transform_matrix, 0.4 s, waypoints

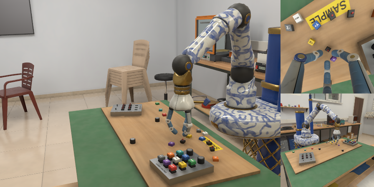R 486 225 62, 1 0 -100, 81 59 0, 28, tips 0 -22 147, 19 11 146, -19 11 147. Base. Camera 892 1092 462, -27 -93 -25, -96 28 -4
matrix: -0.589 0.808 0.008 0.486 0.808 0.589 -0.004 0.225 -0.008 0.004 -1.000 0.062; gripper: 0.028; thumb: 0.000 -0.022 0.147; index: 0.019 0.011 0.146; middle: -0.019 0.011 0.147
base: 0.000 0.000 0.000

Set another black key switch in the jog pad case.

matrix: -0.586 0.810 0.008 0.485 0.810 0.586 -0.001 0.232 -0.006 0.006 -1.000 0.057; middle: -0.020 0.011 0.146
